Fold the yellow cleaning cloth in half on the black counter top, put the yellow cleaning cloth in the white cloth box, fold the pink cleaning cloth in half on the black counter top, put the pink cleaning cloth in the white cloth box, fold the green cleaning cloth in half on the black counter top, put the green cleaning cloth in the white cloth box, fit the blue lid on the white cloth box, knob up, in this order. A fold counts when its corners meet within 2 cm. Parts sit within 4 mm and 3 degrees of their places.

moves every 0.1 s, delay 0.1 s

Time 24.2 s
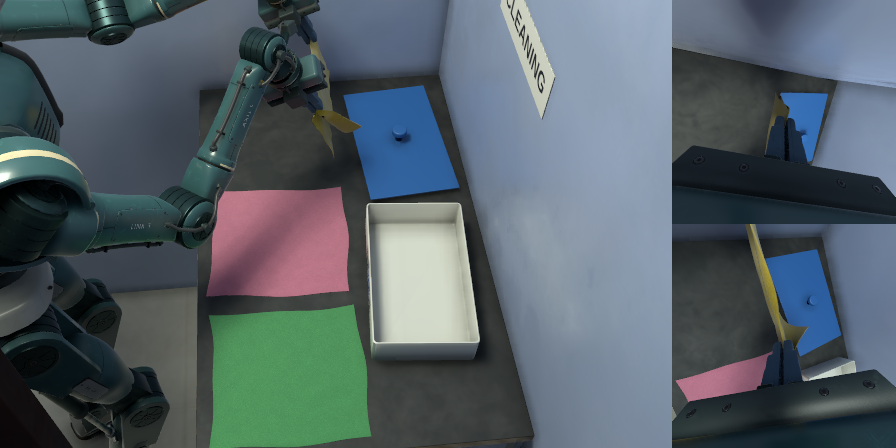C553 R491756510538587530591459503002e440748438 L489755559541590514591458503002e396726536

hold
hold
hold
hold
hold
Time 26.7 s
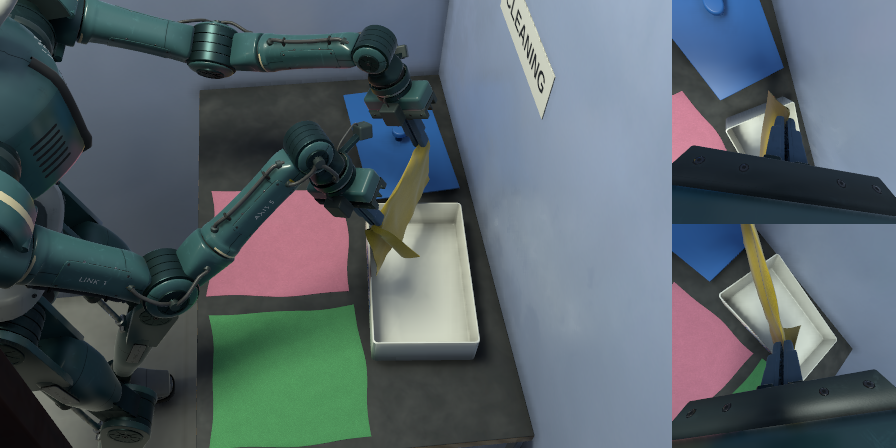C553 R517755440549587506580458456002e436748405 L541754484544590491579457457002e448726512

B502501485
hold
hold
hold
hold
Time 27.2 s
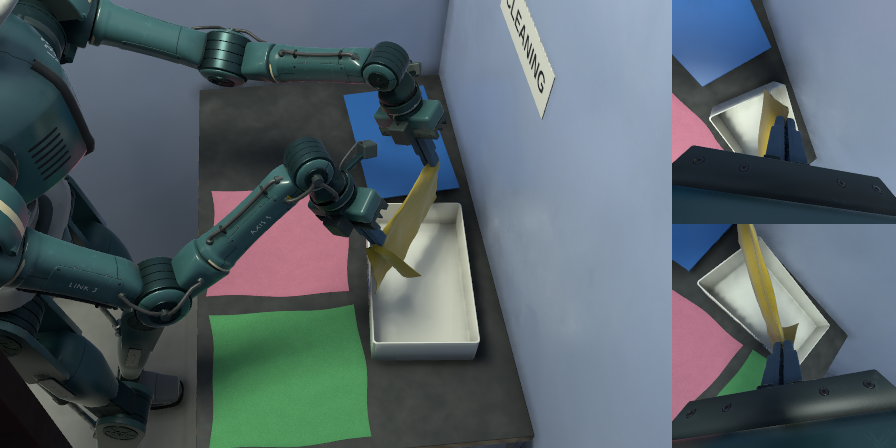C553 R518755433549587503577458452002e435748402 L543754475543590488577457452002e453726508

hold
hold
hold
hold
hold
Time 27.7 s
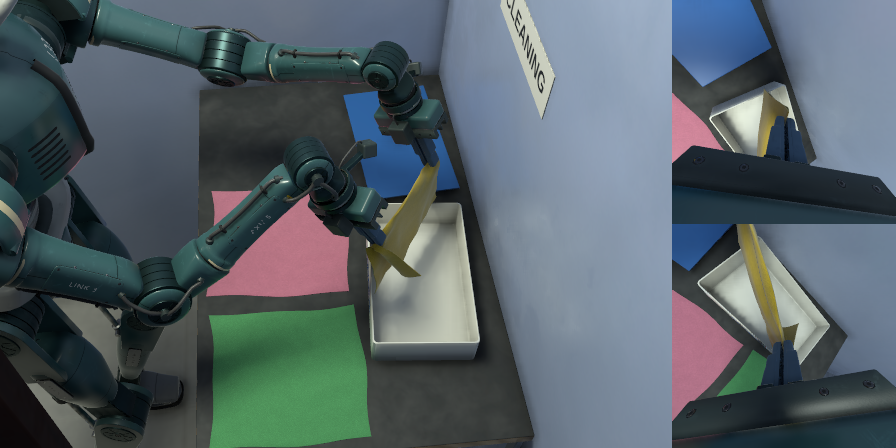C553 R518755433549587503577458452002e435748402 L543754475543589488577457452002e453726508

hold
hold
hold
hold
hold
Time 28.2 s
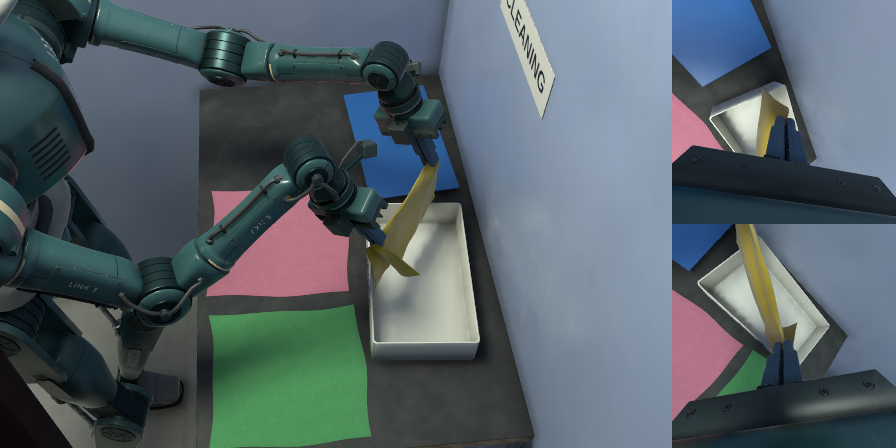C553 R518755432549587503577458452002e435748402 L544754475543589488577457452002e453726508

hold
R504499494498496499500 L497499497498496498500
R508499488497491497500 L493498493496492497500
R511498483496488496500 L490498490494489496500
R512498482495487495500 L489498489493488495500
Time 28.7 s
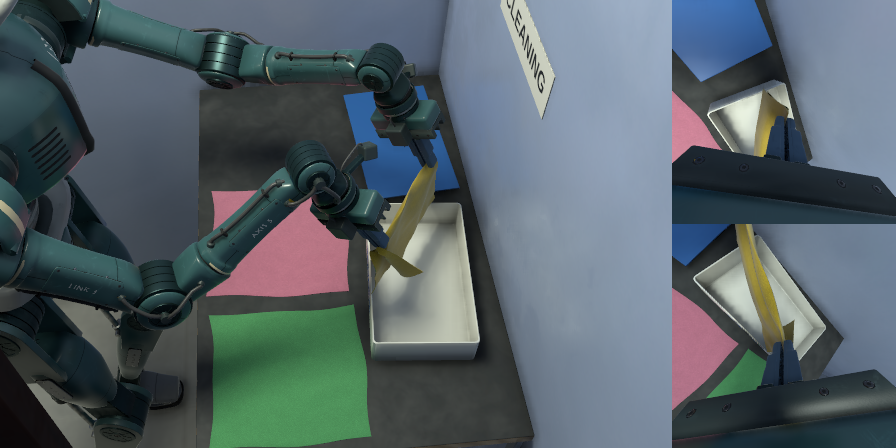C553 R520754429551586505579455460002e435748398 L542754473547588488578453460002e451730509

R513498481494487494500 L489498490492487495500
R514498480494486494500 L490498490491487495500
R518500480493486494500 L493500488491488495500
R523502480493487494500 L498503488492489495500
R530507483494488494500 L509507490492490494500
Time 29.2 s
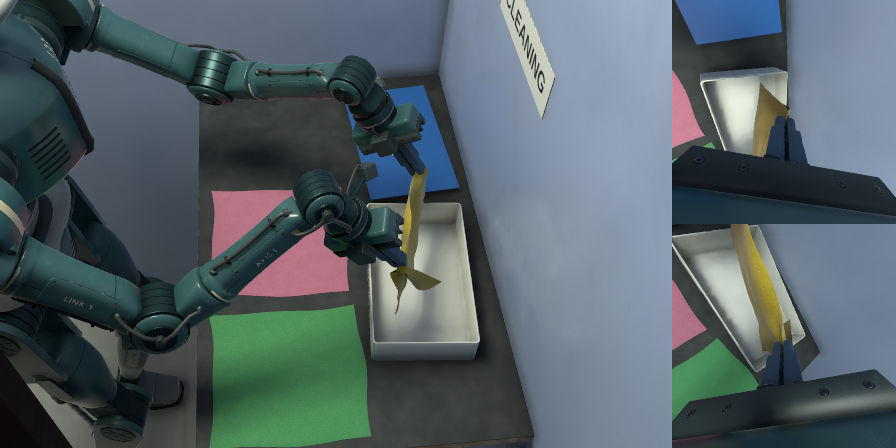C553 R528754419558581509581443486002e437747388 L537753467557581487579441486002e445740508

R537510485495490493500 L519511492493491494500
R540515490497494494500 L528516495496494495500
R539516494499498496500 L533517498499498496500
R537517498500500497500 L535518500500500497500
R534519499500500497500 L533519501500500497500
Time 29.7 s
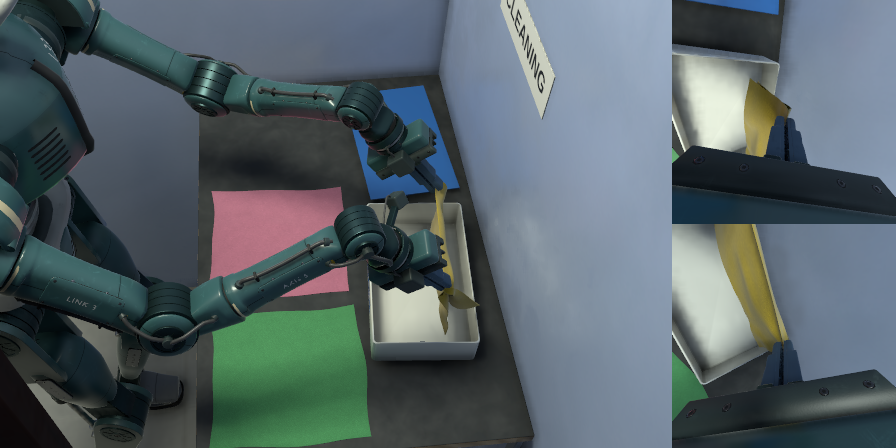C553 R548761415564576512576436499002e444738389 L549760463566574486575434499002e448735501

R523524499499500499500 L523524501500500500500
R510529499499501503500 L509529501500500503500
R492533499499501508500 L492532502500500507500
R478533500499500512500 L478533502499500511500
R470533500499500514500 L470532502499500514500
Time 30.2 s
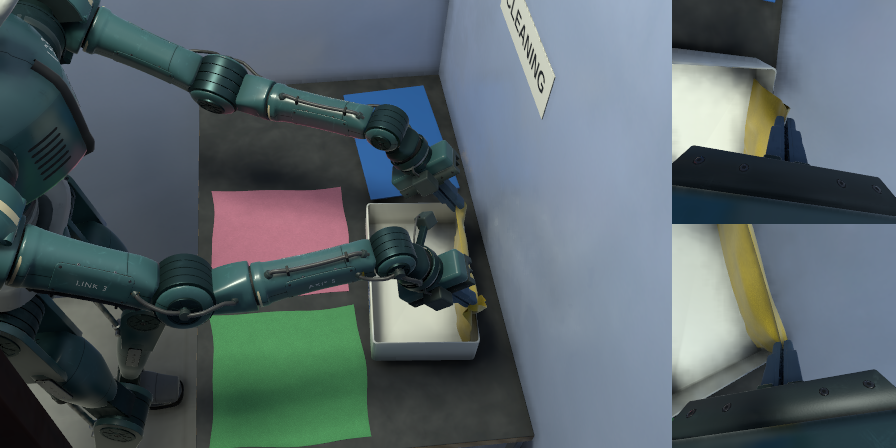C553 R553775415560580511580440500002e447733393 L555774463561578486579438500002e449731496

R468531499498501515500e494511496 L468530501499500515500
R466531499498501516500 L467529501499500516500
R466530499498500516500 L466529501499500516500
R467529500499500516500 L468527501499500516500e495506504
R470526500499501514500 L470525501499500514500
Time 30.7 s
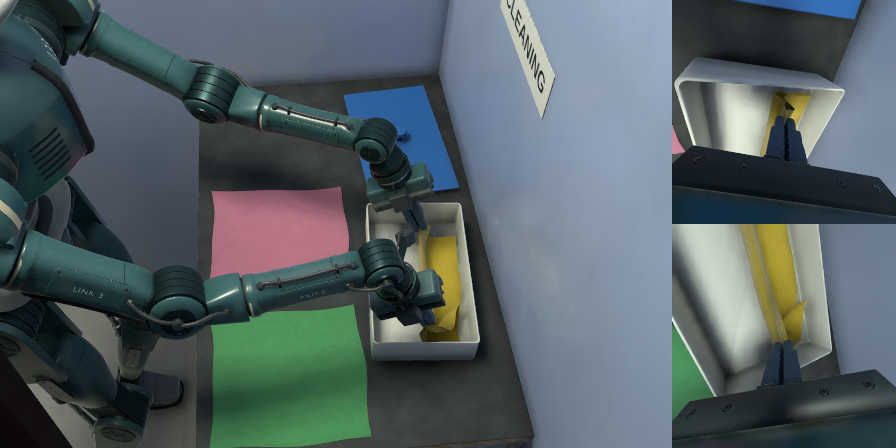C553 R536790414537593509593463502002e443738392 L538789463539591483592461502002e446738497

R475521500498501512500 L475520502499500512500
R481516499498500509516 L480516501499501510516
R489509499499500506500 L490508501
R496505499 L496504500500500502500
L499501500
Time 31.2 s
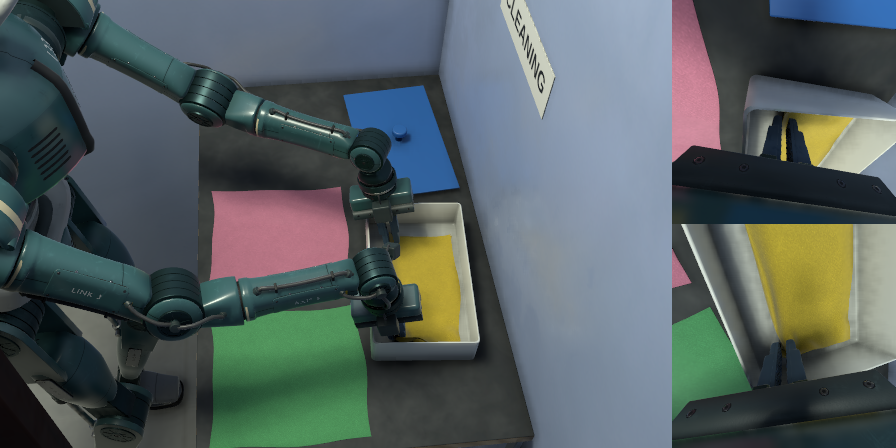C553 R527799414521597507598478502013e442740392 L529798463524595482597476502012e445739497

hold
hold
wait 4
L501499500
hold
hold
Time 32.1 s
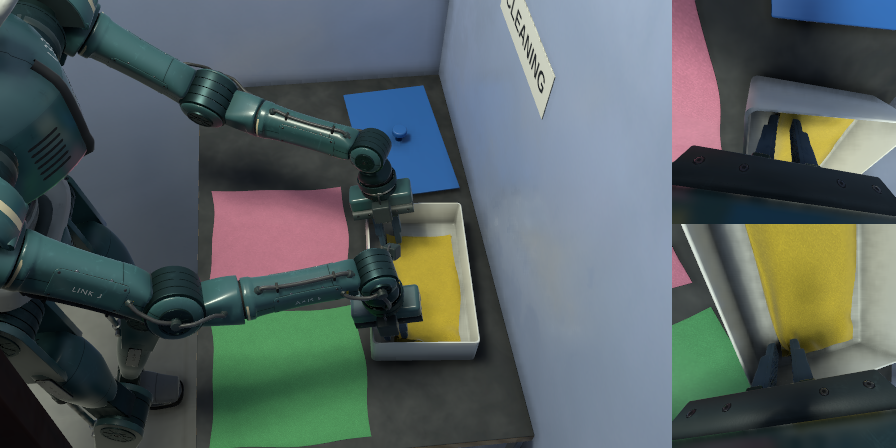C553 R527799414521598507598479502018e443739393 L529798464523596482597477502018e445739497

hold
R498487500500500498500 L499486500500500498500
R497472501500500496500 L497472500501500496500
R495458500501500494500 L496459501501500494500
R492453502501500494505 L493454502501500494505
R483459507502499495500 L483459508501499495500
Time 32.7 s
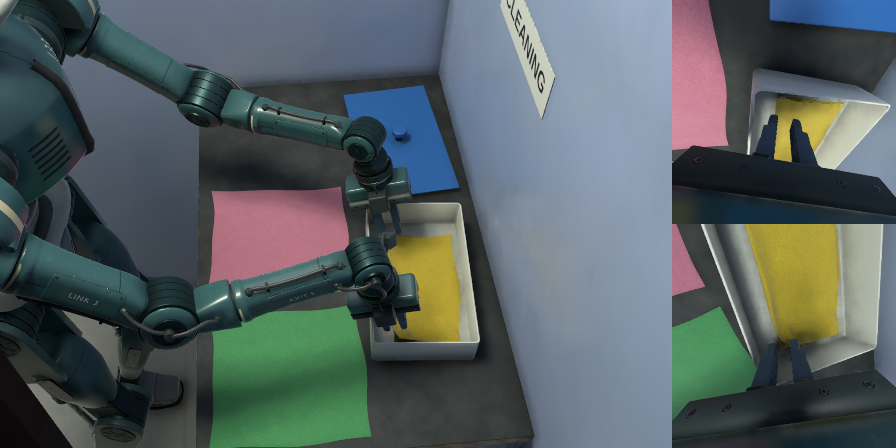C553 R526789414526596507596474501018e440743390 L528787463528594482596472502018e442743501

R473470515502498496510 L471470514501498496508
R464487520503497498500e479521496 L460488520500498499500e474525527
R460502523503496501503 L454503524500498501504e469525529
R458513524503496504500 L452513525500498504500e466524527
R458516525503496506500 L452516524500497506500e466522523
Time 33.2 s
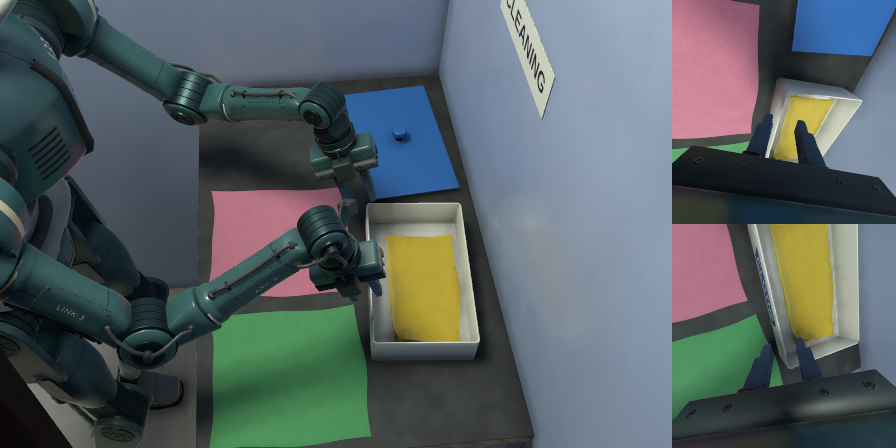C553 R509777422531594513595468504032e428755387 L508776472534593484594467504032e427756515

R458520524503497508500 L453520524500497509500
R459523523503497510500 L453524524499498511500
R461526523503497512500 L455527523499498512500
R464527522503497512503 L458528521499498513500
R468525518502498512500 L463525518500498513500
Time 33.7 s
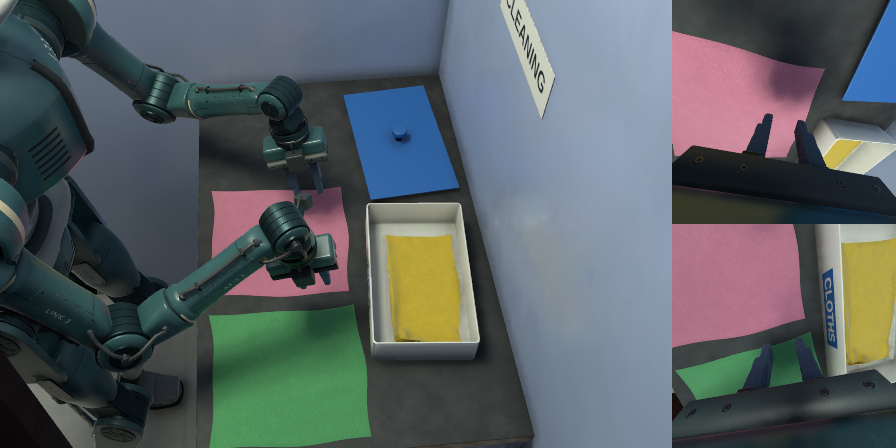C553 R487788434514597519598484508032e417762392 L484787484518597484598483508032e410764524

R473522515502498511500 L468522516500499511500
R479517512502499509500 L474518513500499509500
R483513510501499506500 L480513510500499507500e488501509
R490508506 L489507505
R496503501500500501500 L496503502500500502500
